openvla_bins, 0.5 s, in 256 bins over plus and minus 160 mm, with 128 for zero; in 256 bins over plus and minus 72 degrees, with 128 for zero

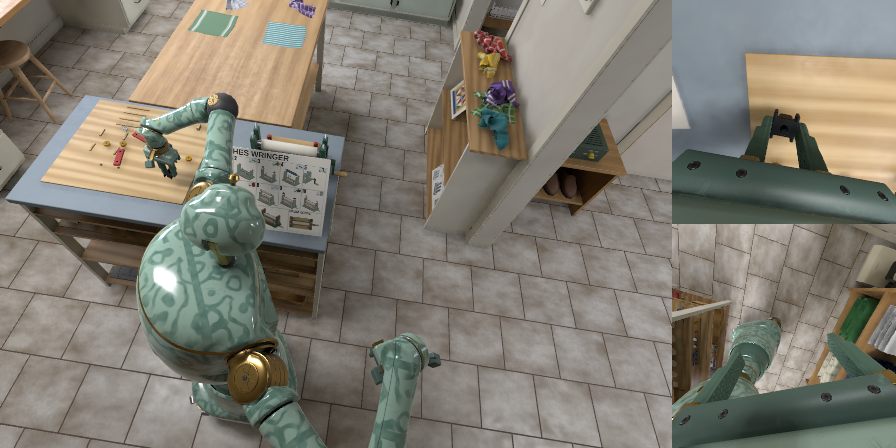R 116 370 904, -8 54 84, 37 80 -48, 110. L -629 -197 1419, -9 55 83, -94 -31 11, 31. Base. Camera 1219, 9 -54 -84

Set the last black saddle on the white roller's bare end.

128 128 128 128 128 128 255 128 128 128 128 128 128 0 99 146 125
